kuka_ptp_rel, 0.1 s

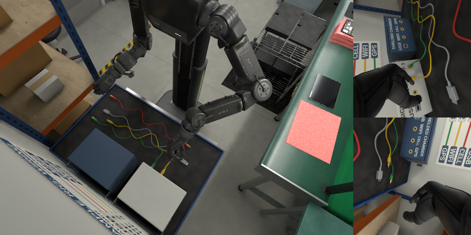R joints -1 -1 -27 124 -45 -76 -27, 472 -158 134, 35 -74 -57, 91 42 0, 13, tips 13 22 105, 13 57 106, 5 37 63, -8 34 56, -18 33 50. L joints 5 53 -23 115 15 -48 -17, 520 324 85, 50 51 -70, -69 72 3, 17, tips 13 -19 104, 13 -60 105, 5 -37 62, -8 -34 55, -18 -32 49. Torso joints 916. Base. Camera 718 435 958, -37 -23 -90, -57 82 3

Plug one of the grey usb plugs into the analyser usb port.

L: PTP_REL {A1 -0.50, A2 -2.52, A3 0.39, A4 0.46, A5 -4.57, A6 -3.46, A7 2.24}
